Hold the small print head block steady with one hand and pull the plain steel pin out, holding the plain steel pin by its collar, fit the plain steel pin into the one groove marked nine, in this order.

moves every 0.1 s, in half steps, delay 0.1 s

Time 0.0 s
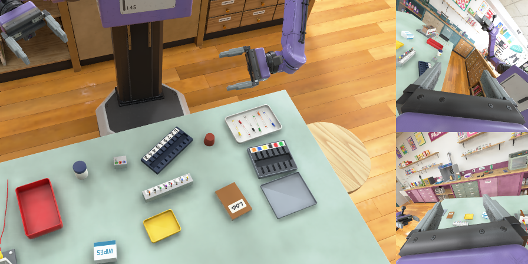C556 R429684425568507427427508433094e348729518 L544734461404507474474456586094e596694551

hold
R504512496506498498500 L492504498500498498500
R513530489516498497500 L480508491500496496500
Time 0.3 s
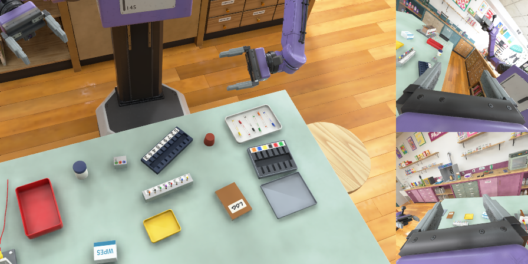C556 R429684425568507427427509433094e348729518 L544734461404507474473456586094e596694551

R525562477539496492500 L457518480501494490500
R538592468561494487500 L432528466503488484500
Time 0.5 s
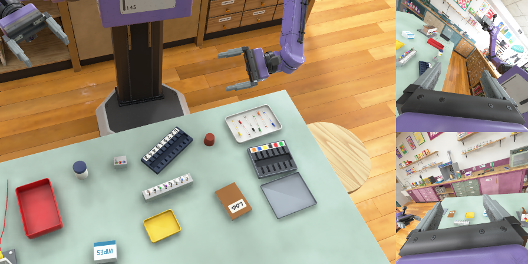C556 R431688424569512429428515433094e348728517 L541735459404509473471457586094e595693550

R546614461579496487500 L412538457503482478500
R548622461591498485494 L399546452506478472497
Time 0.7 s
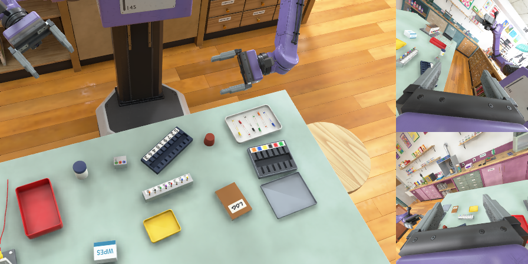C556 R435697421571523433430532436094e349725514 L534738456406514469466457584094e593691547

R546618465597504488500 L393548448504474466500
R542614468599510492492 L389550446506472462495
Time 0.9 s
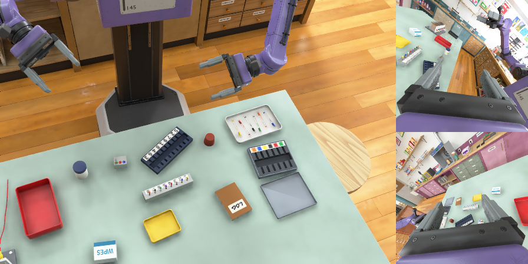C556 R439707417572537442432550447088e351719510 L526742452410522463457460581091e589687544

R540608470598516496500 L389552446506470460500
R538604472598520500492 L391552446506468458496
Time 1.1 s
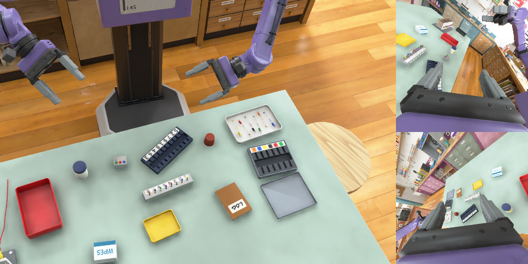C556 R442716415571551451431564466080e355713506 L517746447416532457447463576086e583684539

R538602472596526506500 L393554448506466458500e409462445
R536600474594530509492 L393554448507466456496e403470442
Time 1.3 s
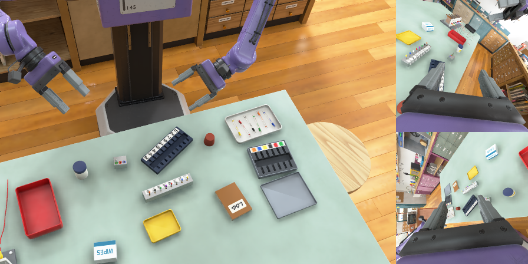C556 R445724412568563463429570489072e360707500 L508750443424542450436469571082e576681535

R536600474591534515500 L395556448507468456500e397484438
R533602476589538519492 L397558448506470458495e392498434
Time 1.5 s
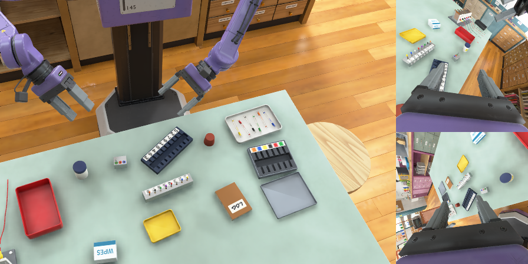C556 R448733410563574475427567514064e367701493 L499754438435552445427476564078e568679530

R535604478587542525500 L399560446506470460500e378506433
R535608480584544531494 L403564444506472462497e349506439
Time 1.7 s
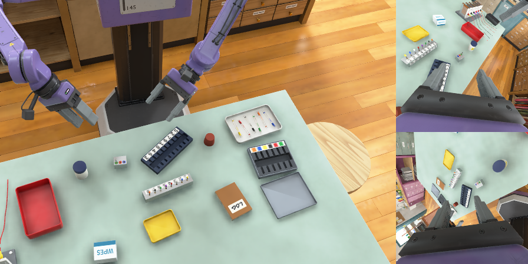C556 R450741408556582488426556538056e376698487 L491759434445559441420483557073e558679525

R535616482580548535500 L409570445504474464500e325512450
R535624482576548540500 L415572443504476468500e344536453
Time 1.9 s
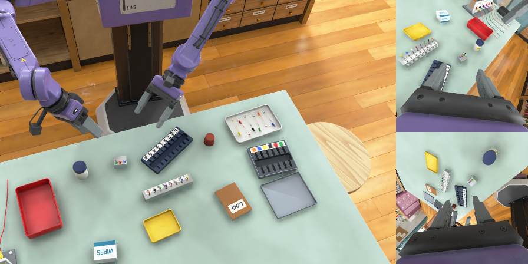C556 R453750407548588502428538558050e388698480 L484765429456566439414491551070e545679520

R537624488564544538500 L427572448503482476500e399562450
R536620494548534533500 L445568455503488486500e453578447
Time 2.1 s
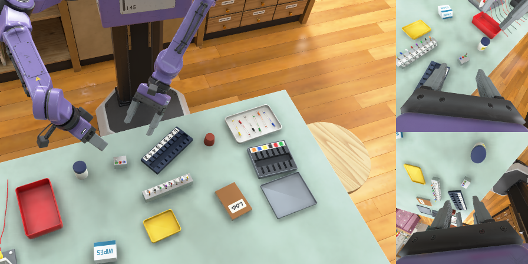C556 R456761405539591515434516573050e401701473 L477771425465569437411498546070e535683516

R532602500529522522500 L464558464e483572455
R524578503 L480544473e494558468
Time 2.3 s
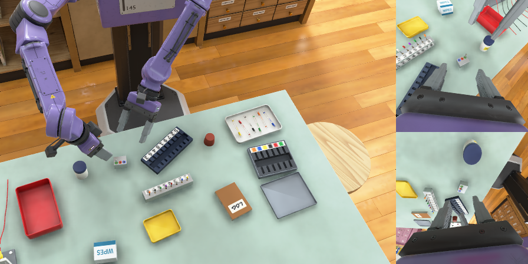C556 R459770405533592522439503579050e409707470 L474777422468571437410499544070e533690512

R512550505 L487528483e499540480
R504524504500502502500 Le501522490
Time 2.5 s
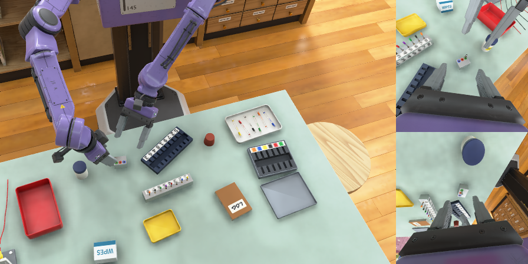C556 R460775405532592524440500580050e411710469 L473780420469571437410499544070e533694510

hold
R502502500
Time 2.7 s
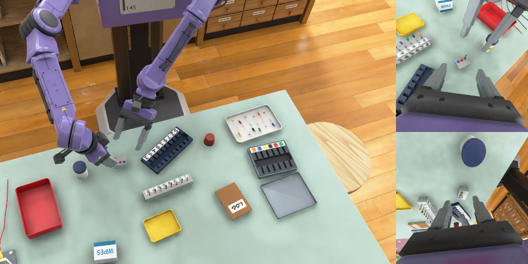C556 R460776406532592523440500580050e411710469 L472780420469571437410500544070e533695509

hold
L500500500
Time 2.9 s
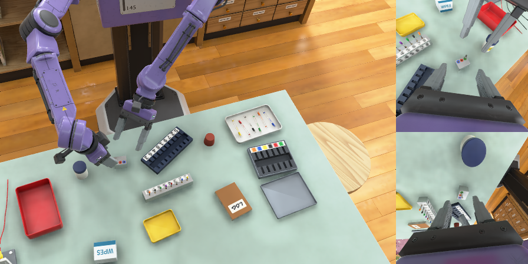C556 R460776406531592523440500580050e411710469 L472780420469571436410500544070e533695509

L498502500
R498500500 L494508494e500514494
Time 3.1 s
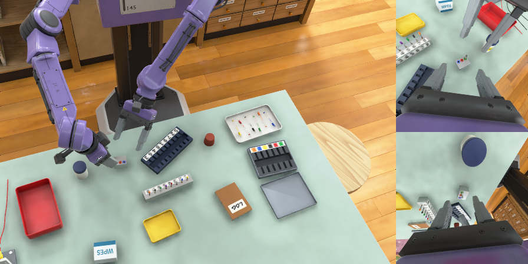C556 R460776406531592523440500580050e411710469 L472780420469571436410500544070e533695509

L493518488500500498492e505530486
R498502498 L485532475e507558476
